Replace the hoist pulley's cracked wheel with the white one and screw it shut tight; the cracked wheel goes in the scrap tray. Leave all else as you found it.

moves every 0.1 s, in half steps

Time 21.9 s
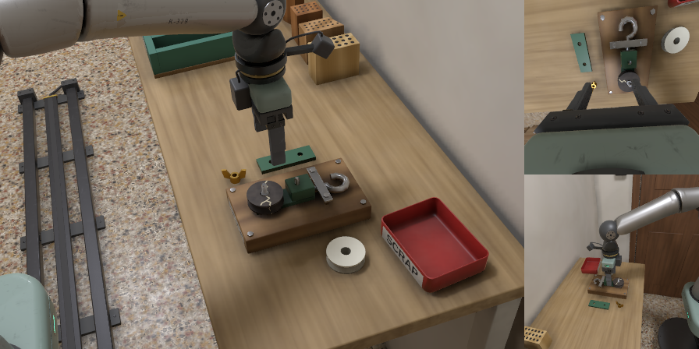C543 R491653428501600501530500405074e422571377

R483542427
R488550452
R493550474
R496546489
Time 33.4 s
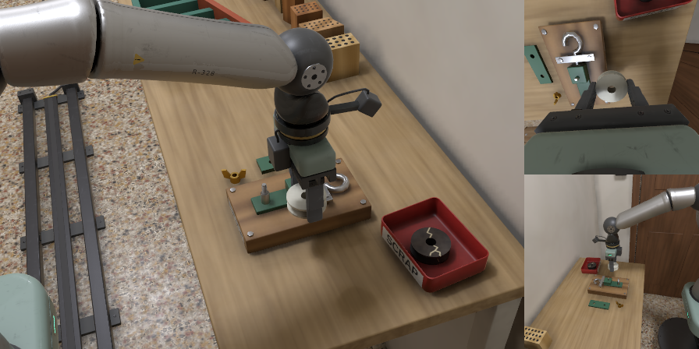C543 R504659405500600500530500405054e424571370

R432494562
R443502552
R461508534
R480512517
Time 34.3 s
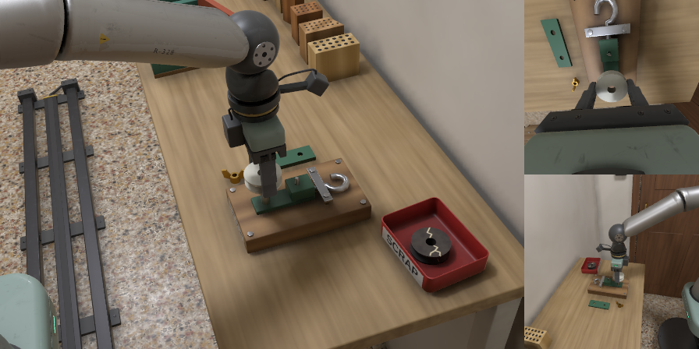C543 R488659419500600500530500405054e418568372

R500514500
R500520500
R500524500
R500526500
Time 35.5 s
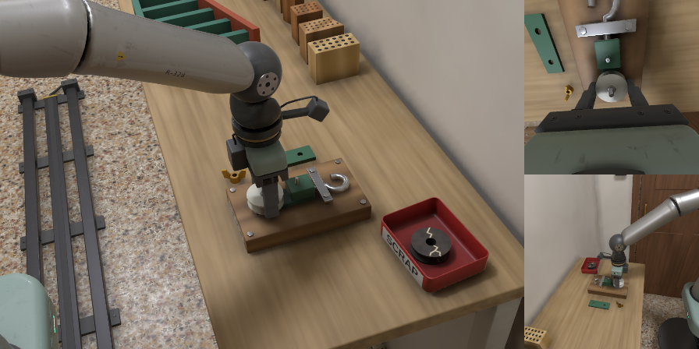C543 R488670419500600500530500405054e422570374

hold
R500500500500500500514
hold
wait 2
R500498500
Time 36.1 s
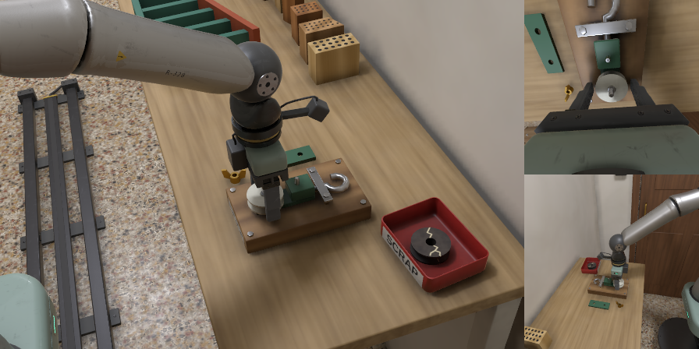C543 R488670419500600500530500405068e422570374

R500484500
R500470500
R500460500
R499456502
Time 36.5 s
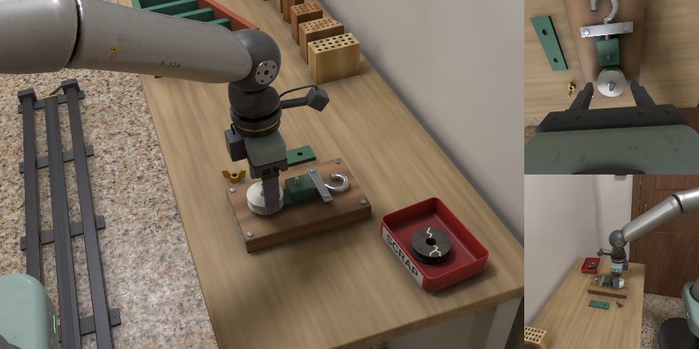C543 R488665419500600500530500405068e420569373

R502458514
R507466530500500500486
R515482556
R519494579
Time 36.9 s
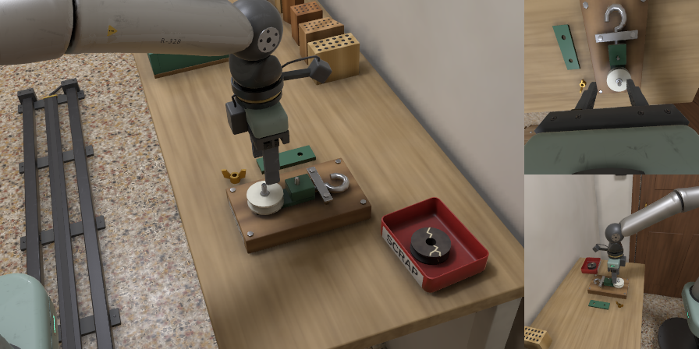C543 R490657426500600500530500405054e421570375

R522510591
R523524589e551538545
R520542581
R517554571
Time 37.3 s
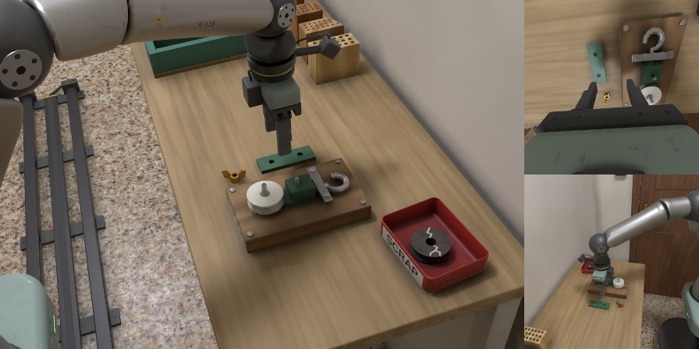C543 R495662445499600500530500405054e431578385

R511556550501500498500
R509550527
R504534511
R500518504
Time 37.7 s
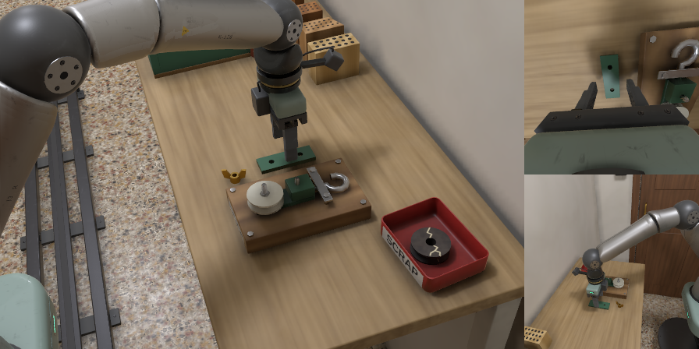C543 R496673452500600500530500405054e436584392

R498506499
hold
hold
R500500500
R500502500
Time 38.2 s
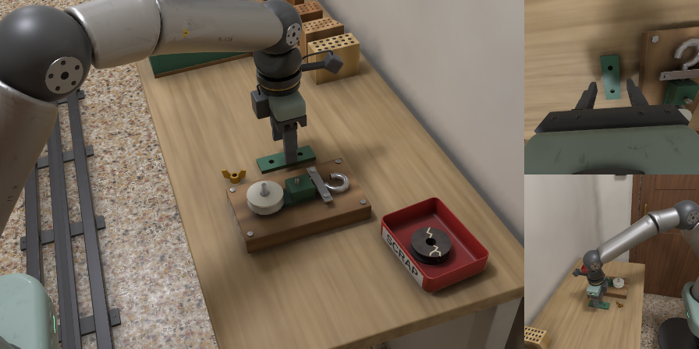C543 R496673452500600500530500405054e436584392

R500512500
R502522501
R502526501
R500524500
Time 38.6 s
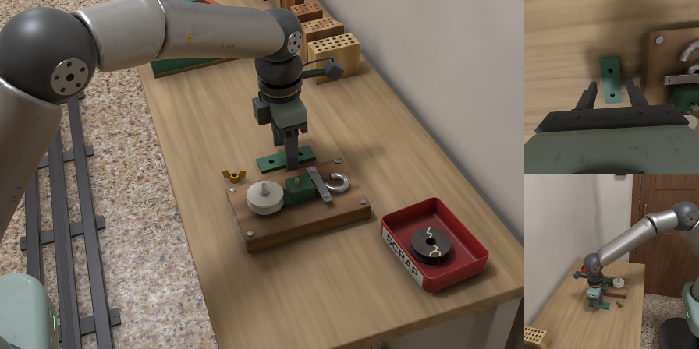C543 R496677452500600500530500405054e437585392

R500516500
R500508500
hold
hold
hold
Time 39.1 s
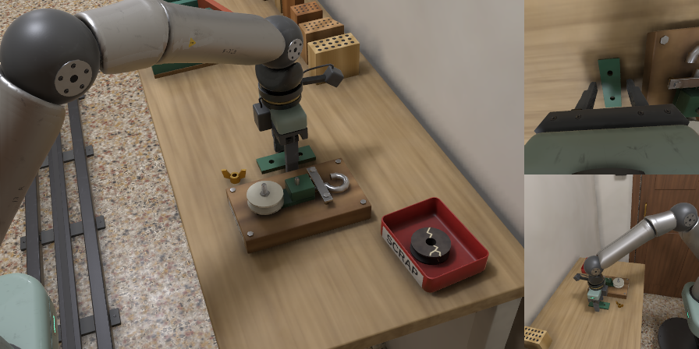C543 R496680452500600500530500405054e438586393

R500500500500500500460
R500500500500500500460
R500500500500500500460
R500500500500500500490
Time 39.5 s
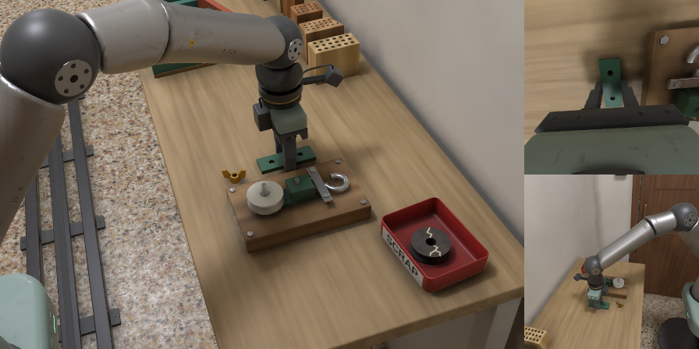C543 R496680452500600500530500405033e438586393

R500494500500500500490
R500482500500500500490
R499468497
R500458496
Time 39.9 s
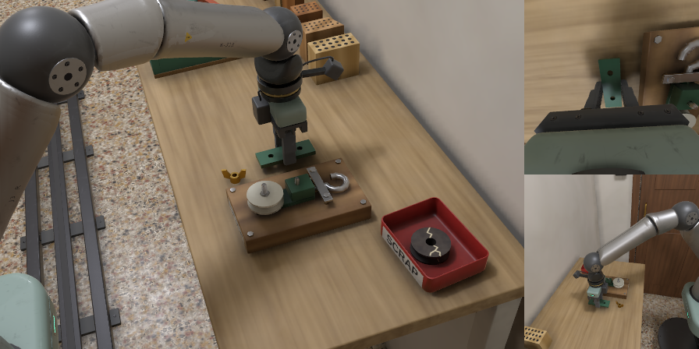C543 R496676452500600500530500405033e437584392

R499446484
R499432466
R498428445
R494438430
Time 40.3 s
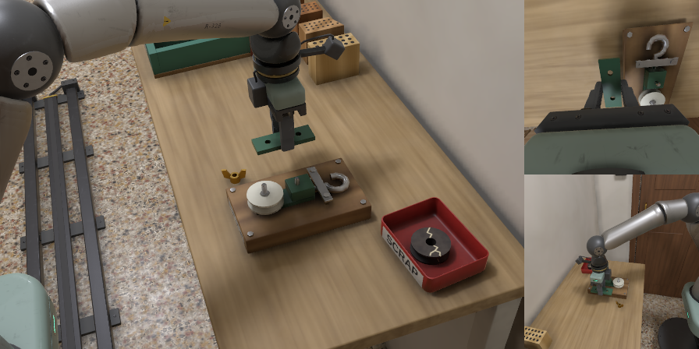C543 R496662445500600500530500405033e432579386

R493454419
R495470411
R496490418
R494510435
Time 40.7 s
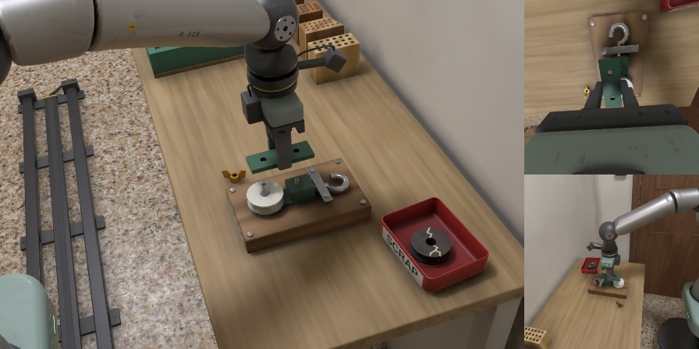C543 R495656427500600500530500405033e424572376

R496520458
R499520479
R500514496
hold
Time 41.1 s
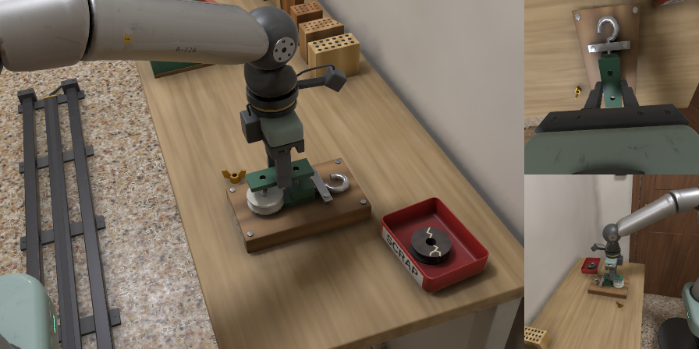C543 R494660421500600500530500405033e423571374

hold
hold
R500508500
R500514500
R502520501
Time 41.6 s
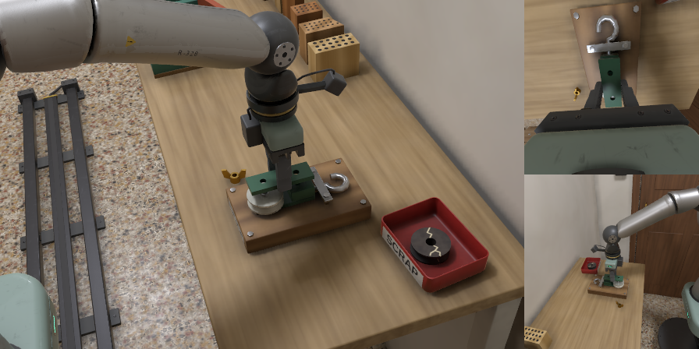C543 R494662421500600500530500405033e424571374

R500522500
R500518500
R500510500
R500506500
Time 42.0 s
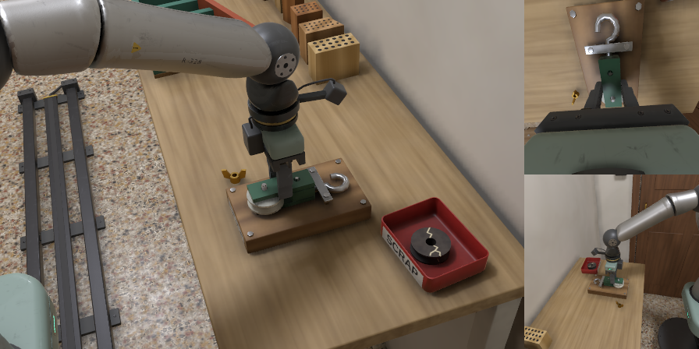C543 R495665421500600500530500405033e425572375

hold
hold
R500500500500500500515
hold
hold
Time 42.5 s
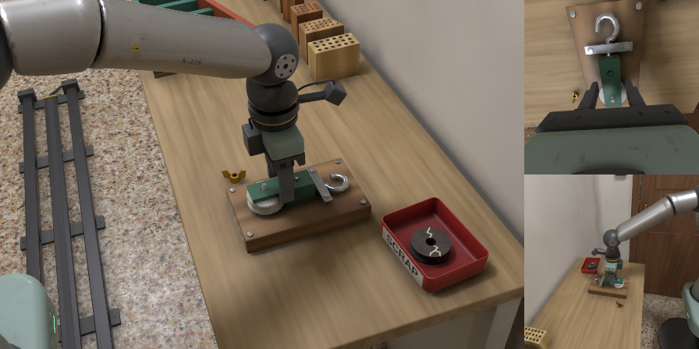C543 R495665421500600500530500405048e425572375

hold
R500492500
R500474500
R495464506500506500500
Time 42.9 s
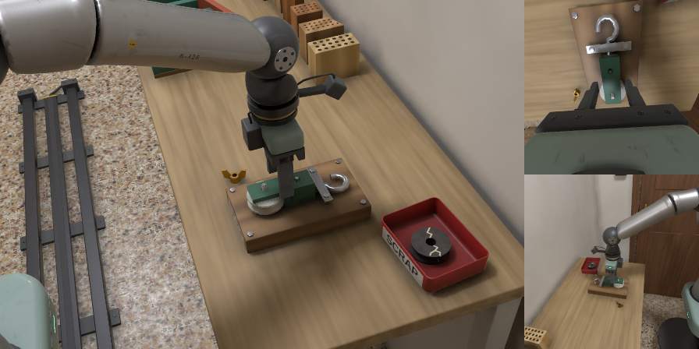C543 R494662421500600500530500404048e424571374

R484464519500514500500
R466476537500520500488
R445492558500524500500
R434514570500524500500
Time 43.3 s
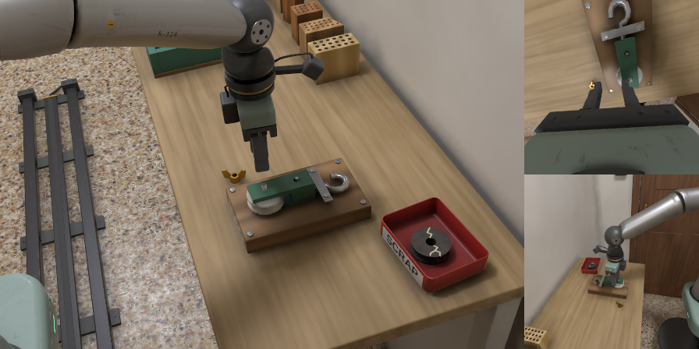C543 R485658431500600500514500401036e419570376

R433534572500522500500
R445548558500522500500
R464554538500522500500
R482546518500518500500
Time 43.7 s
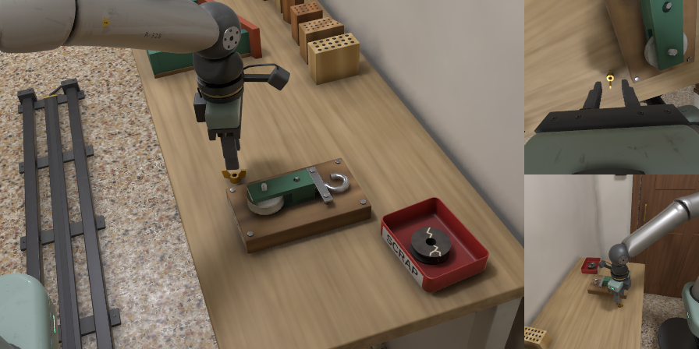C543 R475668441501600500498500400036e418571382

R495528506
R499512502502502501500
hold
hold
hold
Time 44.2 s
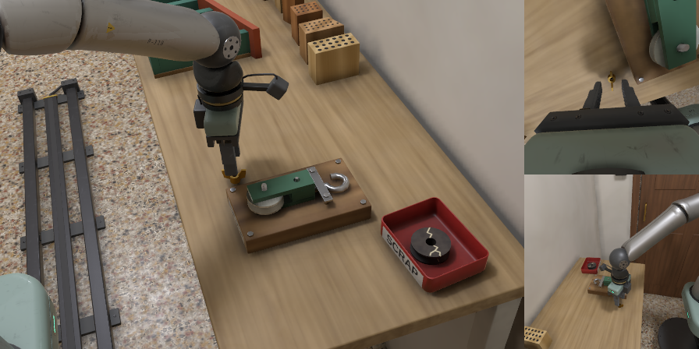C543 R475671442500600500495500400036e419571383

R500516500500502500500
R503530499500504500500
R503534499
R500530500
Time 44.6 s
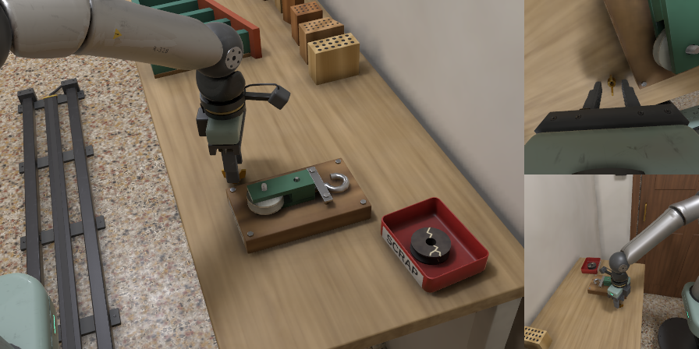C543 R475675442500600500494500400036e421572384

R500522500
R500510500
hold
hold
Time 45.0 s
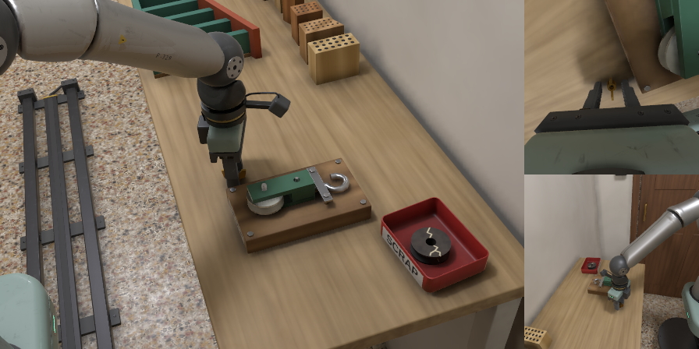C543 R475679442500600500494500400036e422573385

R500500500500500500464
hold
hold
hold
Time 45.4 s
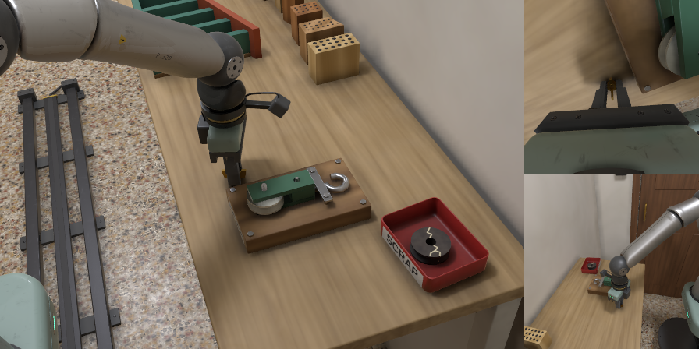C543 R475679442500600500494500400016e422573385

R500494500
R500482500
R501470498500492500500
R502462496500478500500
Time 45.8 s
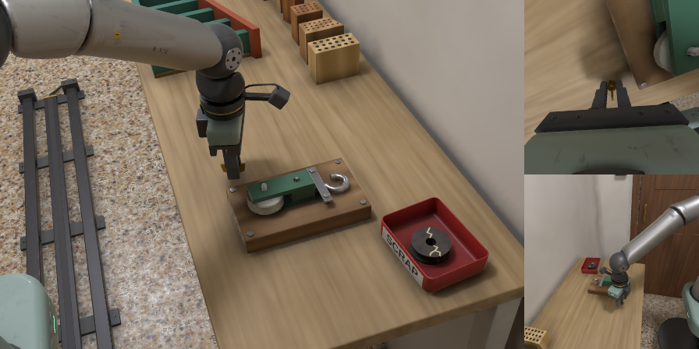C543 R475674442500600500498500400016e421572384

R505450489500468500500
R512436479500466500500
R522430464500466500500
R528438452499464502500
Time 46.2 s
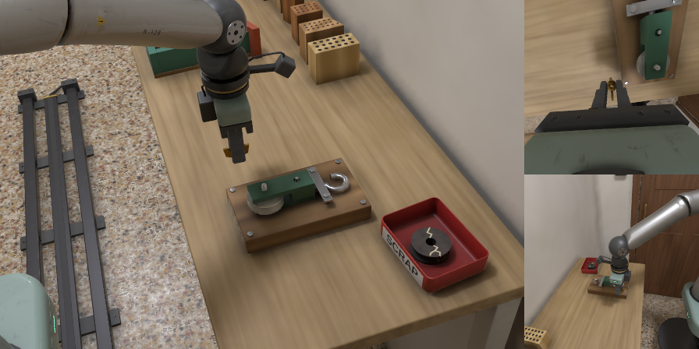C543 R478662437500600501521500402016e417569378

R534452439497464501500
R541468431498466499500
R536488435500466500500
R530510448500466500500
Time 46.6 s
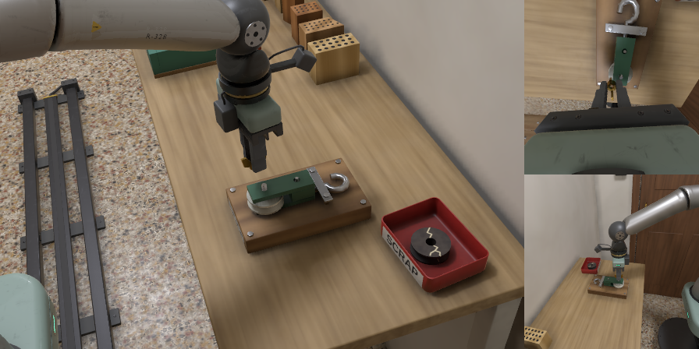C543 R487655422500600500549500413016e417568372

R520520468500466500500
R509518487500466500500
R502512496498472499500
hold
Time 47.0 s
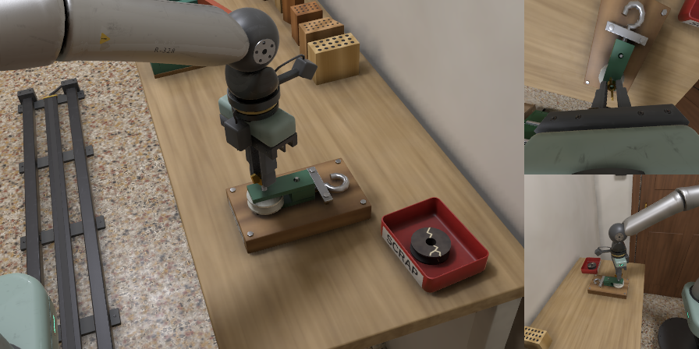C543 R488659419500600500567500426016e418568371

hold
hold
R500506500
R500510500
R500512500
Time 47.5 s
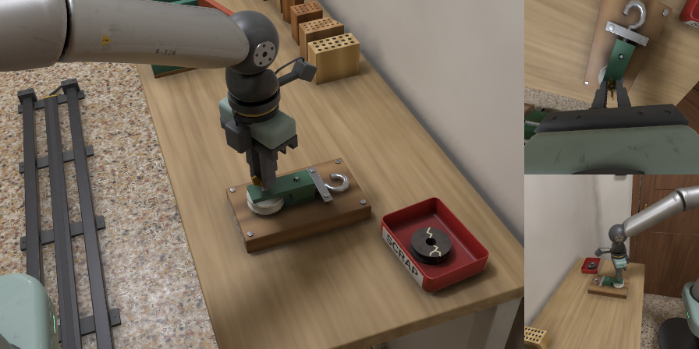C543 R488660419500600500567500426016e419568371

R499510502
R500508500500510500500
R500504500500528500500
R500504500500560500500
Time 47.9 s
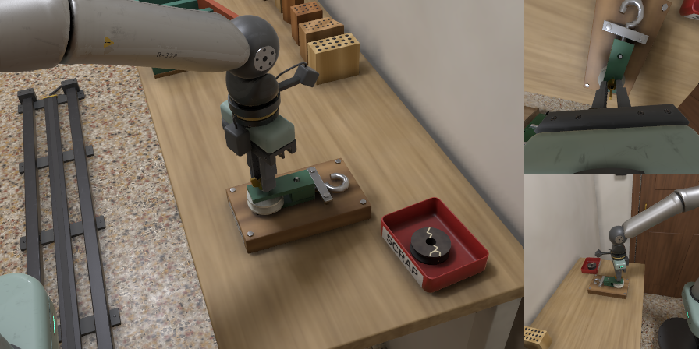C543 R488661419500600500560500420015e419569372

R500504500500592500500
R500502500500606500500
R500502500500608500500
R500502500501610498500
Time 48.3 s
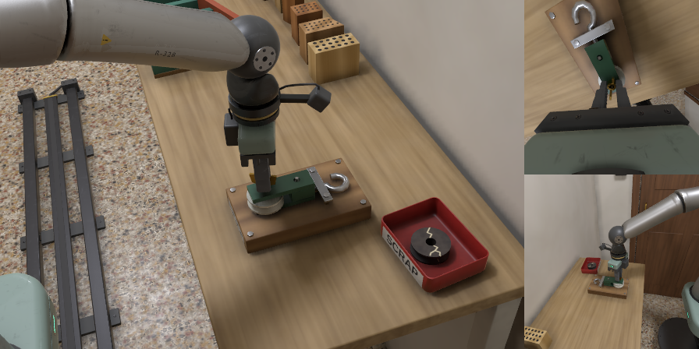C543 R488661419500600499500499400015e418569374

R500500500501610498500
R501500498500608500500
R501498498502608501500
R501498498500608500500
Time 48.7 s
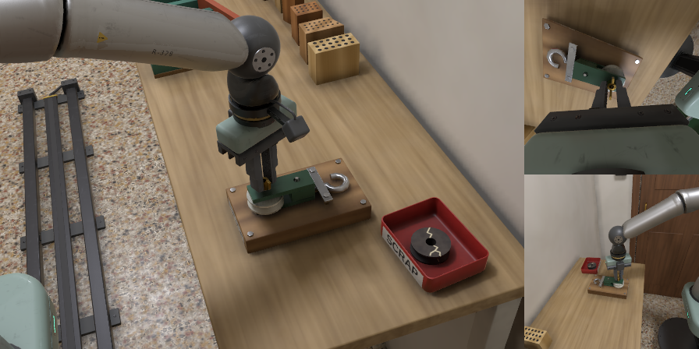C543 R488661419500600500420500440015e416568376

R500496500500600500500
R500496500500562500500
R500496500500522500500
hold
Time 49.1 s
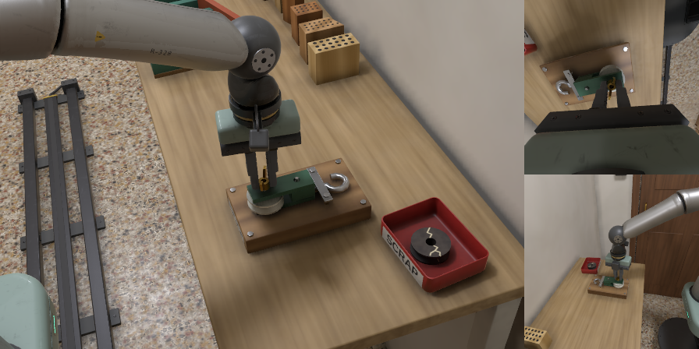C543 R488661419499600500401499485015e416568378

hold
R500500500
hold
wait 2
R500500500500500500535
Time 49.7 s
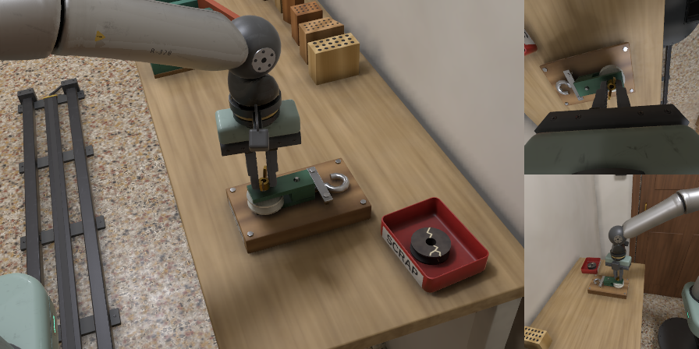C543 R488661419499600500401499484015e416568378

hold
hold
hold
hold
